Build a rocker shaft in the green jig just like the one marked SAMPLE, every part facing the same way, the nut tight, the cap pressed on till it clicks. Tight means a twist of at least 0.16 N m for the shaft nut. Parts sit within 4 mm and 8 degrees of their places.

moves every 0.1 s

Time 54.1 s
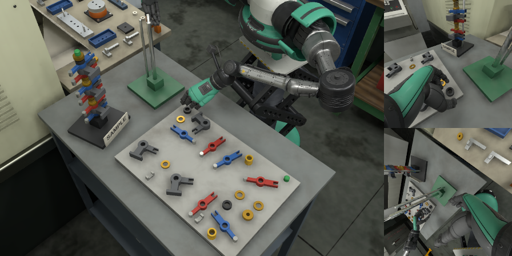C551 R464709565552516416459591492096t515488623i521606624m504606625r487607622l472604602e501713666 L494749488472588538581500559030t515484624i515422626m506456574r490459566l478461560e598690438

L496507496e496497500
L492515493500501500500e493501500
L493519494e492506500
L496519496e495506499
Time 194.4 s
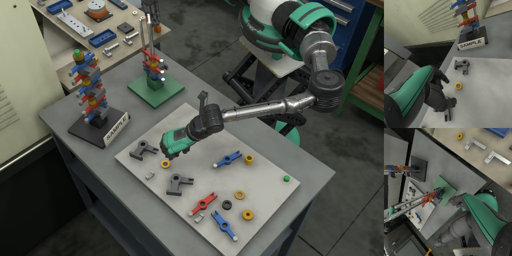C551 R464709565552516416459591492096t515488623i521606624m504606625r487607622l472604602e501712666 L482742421497600509600503503028t515483624i515424626m506456574r490460566l479461559e590691438

L506517448492513498500
L505514457493511498500
L503510468494508499500
L501505483
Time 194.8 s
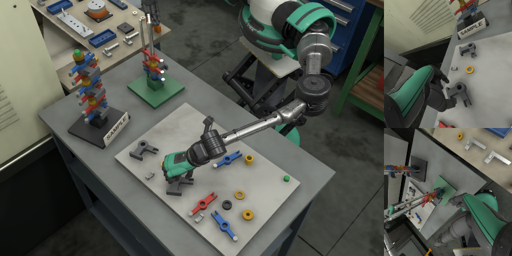C551 R464709564552516416459591492096t515488623i521606624m504606625r487607622l472604602e501712666 L484747406500600502599500490028t515483624i515424626m506456574r490460566l479461559e582695439

hold
L501499500499500500500
L501499500
hold
hold
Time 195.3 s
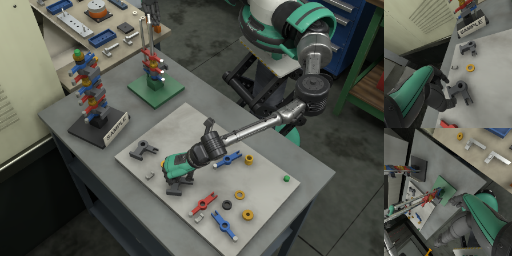C551 R464709565552516416459591492096t515488623i521606624m504606625r487607622l472604602e501712666 L484748404500600500599500489028t515483624i515424626m506456574r490460566l479461559e581695439

hold
L496508501500501500500t500499500i500503499
L492516501t500494500i501508499m500500499r500500499
L492521501t500498500i500502500m500500501r499500500
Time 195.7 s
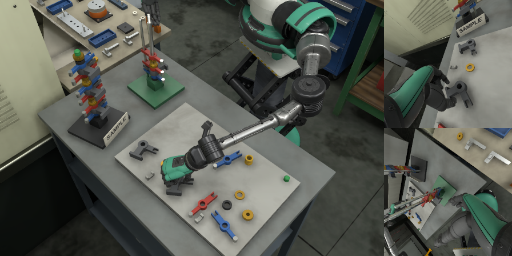C551 R464709565552516416459591492096t515488623i521606624m504606625r487607622l472604602e501712666 L482752404500600500599500488022t515480624i515429625m506456573r490460566l479461559e579697439

L494519501t500496500i500504500m499500500r500500499
L498518501500501500500t500501500i500498500m500500501r500500501e494505501
L500514500
L501508500500500500500t500501500
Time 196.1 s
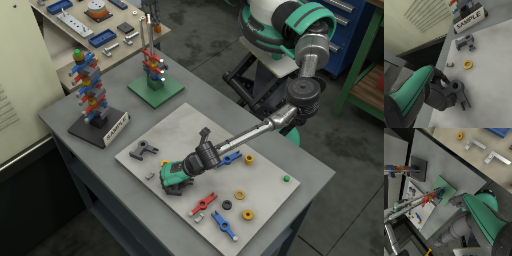C551 R464709565552516416459591492096t515488623i521606624m504606625r487607622l472604602e501713666 L481759404500600500599500487023t515480624i515427625m506457574r490460566l479461559e576699440

L500503500
hold
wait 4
Lt500495500i500504500
hold
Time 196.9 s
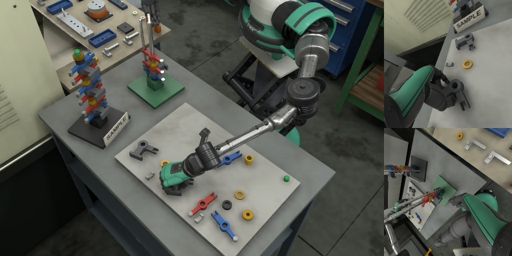C551 R464709565552516416459591492096t515488623i521606624m504606625r487607622l472604602e501713666 L481759405500600500599500488023t515480624i515427625m506457574r490460566l479461559e576700440

Lt500495500
Lt500496500i500504500
Lt500496500
Lt500496500i500504500
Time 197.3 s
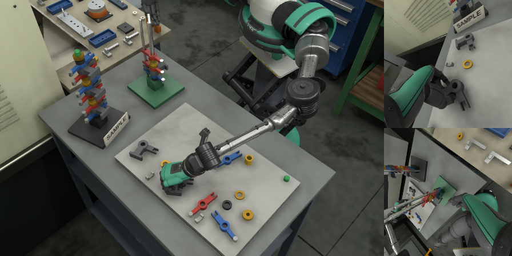C551 R464709565552516416459591492096t515488623i521606624m504606625r487607622l472604602e501713666 L481759405500600500599500488013t515473624i516432625m506457574r490460566l479461559e576700440

Lt500496500i500504500
Lt500501500i500504500
Lt500501500i500504500
Li500504500
Lt500495499i500504499r500500499
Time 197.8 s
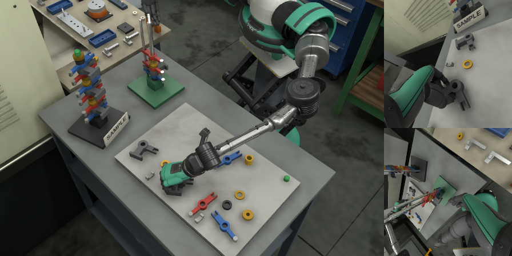C551 R464709565552516416459591492096t515488623i521606624m504606625r487607622l472604602e501713666 L481759405500600500599500488011t515472625i516437626m506457574r490460566l479461559e576700440

Lt501486496i502511496m500500497r500500497l500499498
Lt502479493i503518493l501500497
Lt502479493i503519493m500500497r500500497l501500497
Li503519493m500500497r500500497l501500498
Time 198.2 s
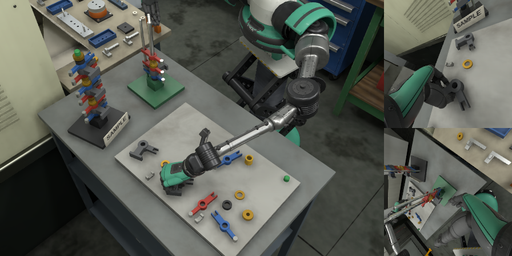C551 R464709565552516416459591492096t515488623i521606624m504606625r487607622l472604602e501713666 L481759404500600500599500488007t515470624i516438625m506456571r490460563l479461556e576700440

Lm500500497r500500497l500500498
Lm500500497r500500497l500500498
Lm500500497r500500497l500500498
hold
Lm500500497r500499497l500499498
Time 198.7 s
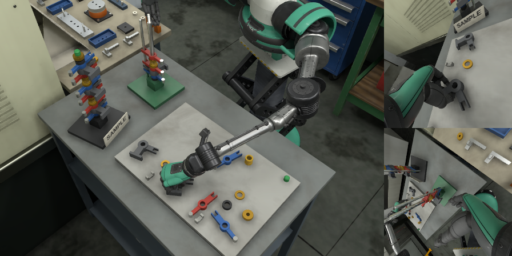C551 R464709565552516416459591492096t515488623i521606624m504606625r487607622l472604602e501713666 L481759404500600500599500488007t515470624i516438625m507456567r490460559l479461554e576700440

L500493501
L500482501m500500497
L500475508500494500500m500499498r500499499l500499499
L501477524500485500500
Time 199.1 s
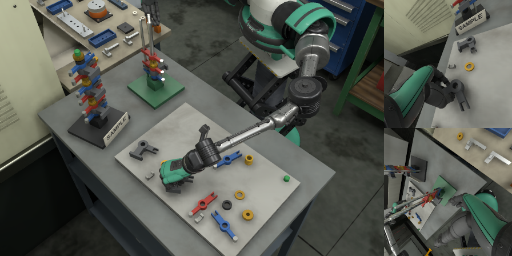C551 R464709564552516416459591492096t515488623i521606624m504606625r487607622l472604602e501713666 L481754405500600500600500491008t515470624i516438625m507456564r490459557l478459552e578697439

L502485538500477500500
L502492545500473500500m500499499r499499499l500499499e524476498
L501497547500472500500
L501498548501471500500
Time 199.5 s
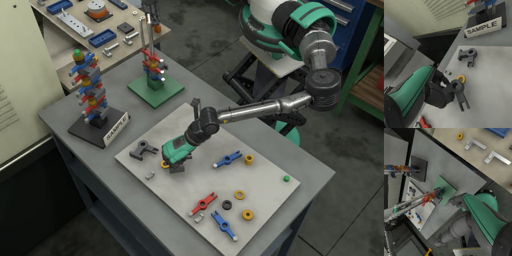C551 R464708565552516416459591492096t515488623i521606624m504606625r487607622l472604602e501712666 L482751422500600500597500526008t515470624i517438625m507455563r490458556l478458551e588688438

L501499548501470500500
L501498548500468500500
L501499548500469500500e475488505
L501502544500471500500e470489508
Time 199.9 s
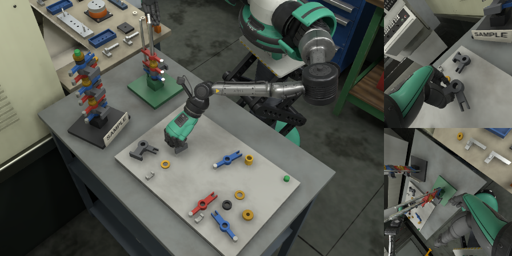C551 R464709565552516416459591492096t515488623i521606624m504606625r487607622l472604602e501712666 L482751442499600500576500565008t515470624i517438625m507454563r490458556l478458551e584684440

L501507536500476499500e470494509
L501514521500486499500e478501506
L500518508t503480494r500499500e487505503
L501516500
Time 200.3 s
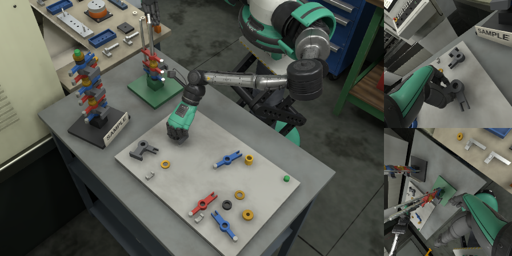C551 R464709565552516416459591492096t515488623i521606624m504606625r487607622l472604602e501712666 L482755452500600500560501580008t515470624i517438625m507454563r490458556l478458551e575683442

L501510499
L500503500
hold
hold
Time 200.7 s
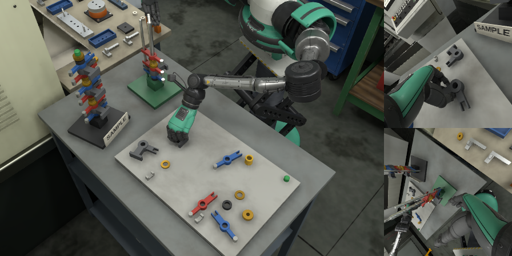C551 R464709565552516416459591492096t515488623i521606624m504606625r487607622l472604602e501712666 L482759452500600500560500580008t515469624i517438625m507454563r490457556l478458551e574685442

L501499500500499500500
hold
hold
L500500500t502487496i501513496
Lt500497499i500503499
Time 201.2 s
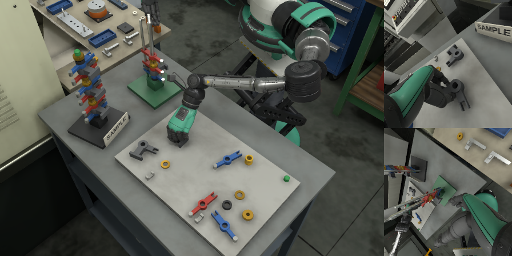C551 R464709565552516416459591492096t515488623i521606624m504606625r487607622l472604602e501712666 L482759452500600500560500580009t515470624i516438625m507454563r490457556l478458551e574685442

Lt500501500i500499500
Lt500501500i500499500
Lt500502500i500498500
Lt500502500i500498500
Lt500507500i500493500m500501503r500501502l500501501
Lt500511500i500488500m500502507r500503503l501503503
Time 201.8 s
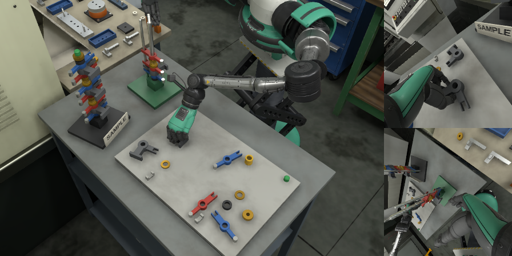C551 R464709565552516416459591492096t515488623i521606624m504606625r487607622l472604602e501712666 L482759452500600500560500580018t515476624i516432625m507455564r490458557l478459551e574685442

Lt500515500i499484500m500502507r500502506l500501504
Lt500517500i499482500m500501507r500501504l501501503
Lt500518500i499482500m500500505r500500503l501501506
Lt500515500i500486500r500500502
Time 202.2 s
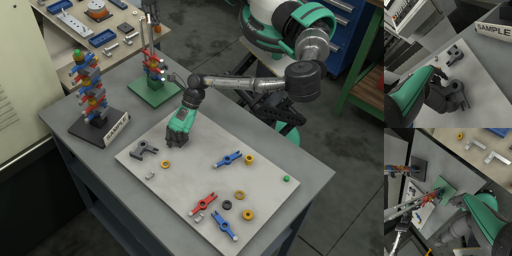C551 R464709565552516416459591492096t515488623i521606624m504606625r487607622l472604602e501712666 L483759452500600500560500580049t515497625i515409626m507457573r490460562l479461557e574685442

Lr500500502
Lr500500502
Lm500500501r500500502
Lr500500502
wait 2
L500496500
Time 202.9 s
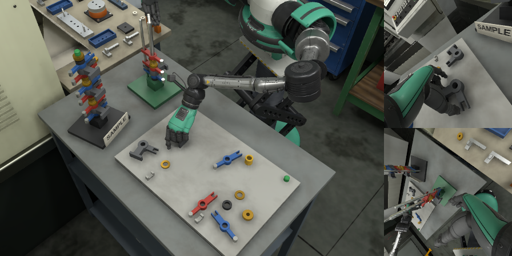C551 R464709565552516416459591492096t515488623i521606624m504606625r487607622l472604602e501712666 L483759452500600500560500580058t515503624i515404626m507457574r490460566l479461559e574685442

L500486500501501500500
L500478500502505500500
L501480499505514501500
L502486499509523502500
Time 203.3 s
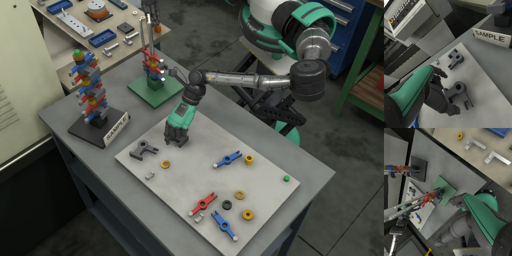C551 R464709565552516416459591492096t515488623i521606624m504606625r487607622l472604602e501712666 L482753452500600503567498575058t515503624i515404626m507457574r490460566l479461559e578683441

L502493498511528502500e528504493
L501496498511530502500
L501497498511530503500
L501497498511529503500
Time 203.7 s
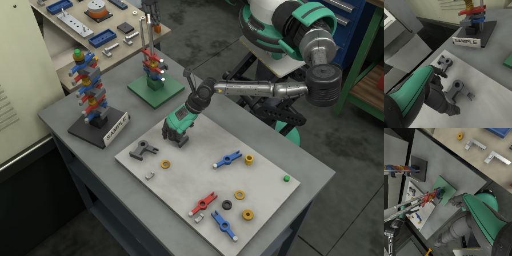C551 R464709565552516416459591492096t515488623i521606624m504606625r487607622l472604602e501712666 L483750452501599516589491545058t515503624i515404626m507457574r490460566l479461559e588686439

L500497498512529503500
L500497498512530503500
L500498498512530503500
L500497499511529503500
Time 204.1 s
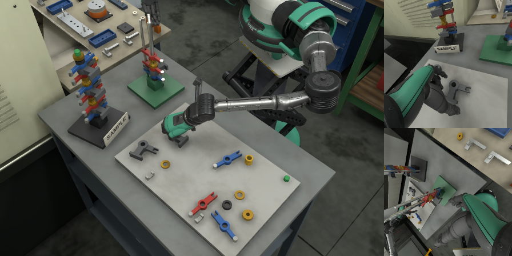C551 R464709565552516416459591492096t515488623i521606624m504606625r487607622l472604602e501712666 L484749452509594532600491498058t515503624i515404626m507457574r490460566l479461559e587693438

L500497499511529502500
L500498499511529502500
L500498500510526502500
L500498501507520502500
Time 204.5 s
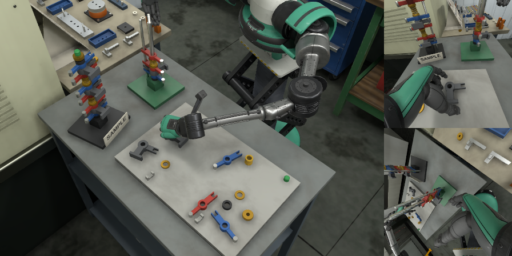C551 R464709565552516416459591492096t515488623i521606624m504606625r487607622l472604602e501712666 L484748452519590539592497462058t515503624i515404626m507457574r490460566l479461559e576699440

L500499500504510501500
Le493498501
L501500500500500500500
hold
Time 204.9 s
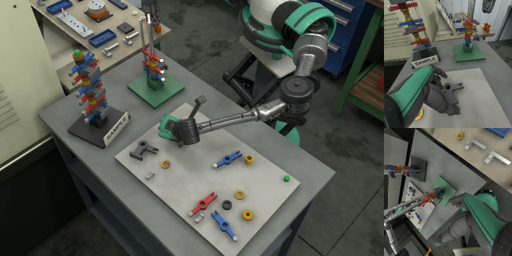C551 R464709565552516416459591492096t515488623i521606624m504606625r487607622l472604602e501713666 L484748452523588541586500450058t515503624i515404626m507457574r490460566l479461559e572699441

hold
hold
hold
L496509501500502500500
L492517503500503500500
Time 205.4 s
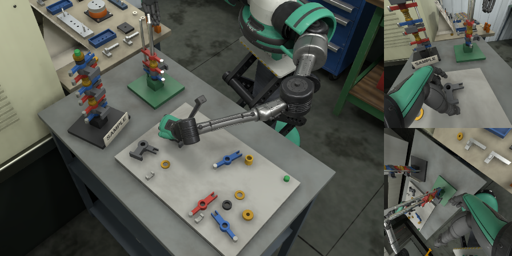C551 R464709565552516416459591492096t515488623i521606624m504606625r487607622l472604602e501713666 L484749452524588541586500449058t515503624i515404626m507457574r490460566l479461559e571700442

L492521503500503500500
L495520502
L499518501
L500515500
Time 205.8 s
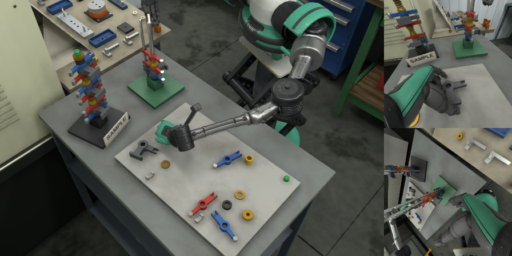C551 R464709565552516416459591492096t515488623i521606624m504606625r487607622l472604602e501713666 L481757453525588540585500447058t515503624i515404626m507457574r490460566l479461559e567704444

L500509500
L500503500
hold
hold
hold
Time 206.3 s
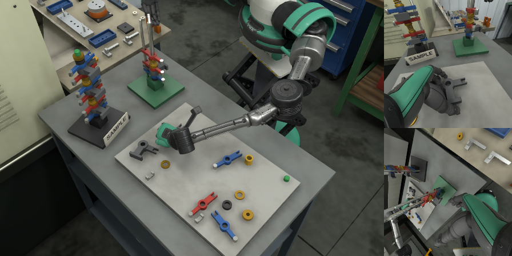C551 R464709565552516416459591492096t515488623i521606624m504606625r487607622l472604602e501713666 L481759453525588540585501447058t515503624i515404626m507457574r490460566l479461559e566705444

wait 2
Lt500495500i500505500
hold
Li500504500
Lt500496500i500504500
Lt500496500i500504500
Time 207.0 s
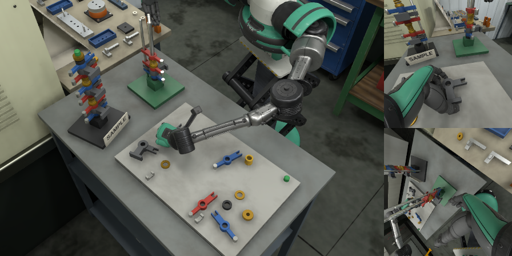C551 R464709565552516416459591492096t515488623i521606624m504606625r487607622l472604602e501713666 L481759453525588540585501447050t515498625i515410626m507457574r490460566l479461559e566705444

Lt500496500i500504500
Lt500496500i500504500
Lt500501500i499500500
Lt500492500i500508500m500500499r500500499l500500499
Lt501483499i501516499m500500497r500500497l500500498
Lt501477498i502522498l501500497
Lm500500497r500500497
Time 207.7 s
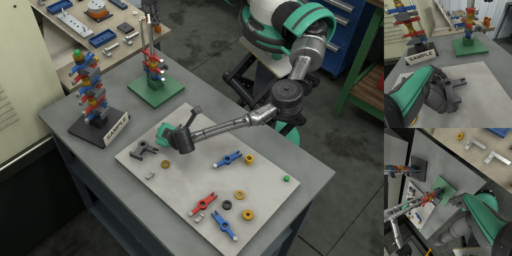C551 R464709565552516416459591492096t515488623i521606624m504606625r487607622l472604602e501713666 L481759453525588540585500447043t515494624i515414625m507456572r490460563l479461557e566705444

Lt501476498i501523498m500500497r500500497l501499497
Lm500500497
Lm500500497r500500497l500500498
Lm500500497r500499497l500500498
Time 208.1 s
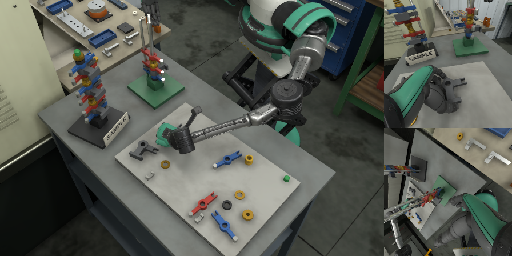C551 R464709565552516416459591492096t515488623i521606624m504606625r487607622l472604602e501713666 L481759453525588540585501447043t515494624i515414625m507456568r490460560l479461554e566705444

hold
Li502523497m500500497r500499498l500499498
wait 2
Lm500499498r500499499l500499499
hold
L500494500
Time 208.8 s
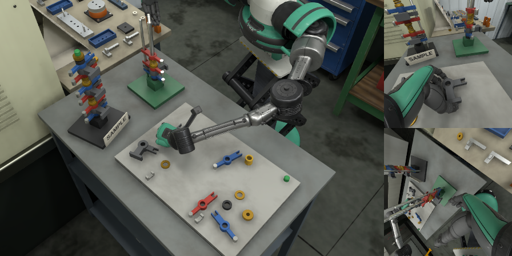C551 R464709565552516416459591492096t515488623i521606624m504606625r487607622l472604602e501713666 L481759453525588540585500447044t515494624i515415625m507456564r490459557l478459552e566705444

L500483500r499499499l500499499
L500470502500498500500e506484496
L500460507500494500500
L501455514500488500500
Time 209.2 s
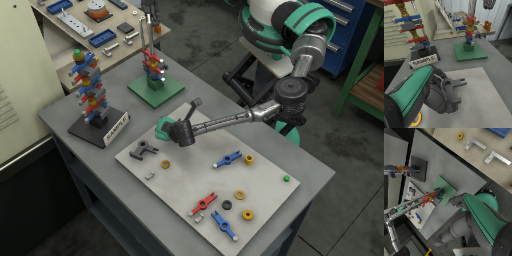C551 R464709564552516416459591492096t515488623i521606624m504606625r487607622l472604602e501713666 L481749454524588541587500450044t514494624i515415625m507455563r490458556l478458551e569700442

L502452521500481500500
L502451525500476500500
L502450527500474500500e535475494
L502451528500474500500e528472498
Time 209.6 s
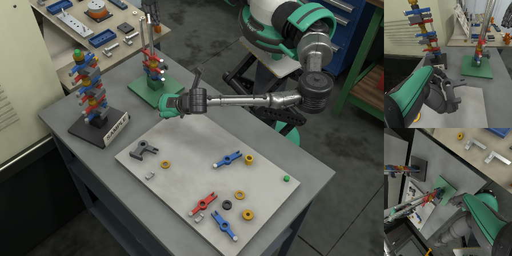C551 R464709564552516416459591492096t515488623i521606624m504606625r487607622l472604602e501713666 L481730464510589545598500479044t514494624i515415625m507455563r490458556l478458551e584691439

Re501497501 L502451529501475500500e524473501
L501451529501475500500e519473503
L502453528501475500500
L501450528500475500500
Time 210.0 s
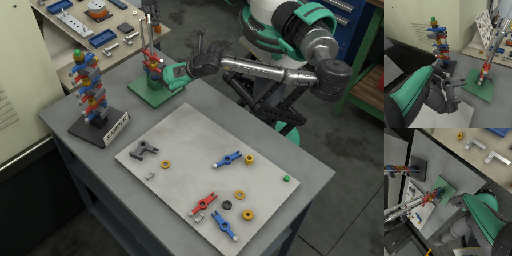C551 R464709565552516416459591492096t515488623i521606624m504606625r487607622l472604602e501712666 L481710476493588546599500515044t514494624i515415625m507455563r490458556l478458551e592680440

L501450529500475500500
L501451529500474500500
L502451529501474500500e493461518
L499453530501475500500e488457523
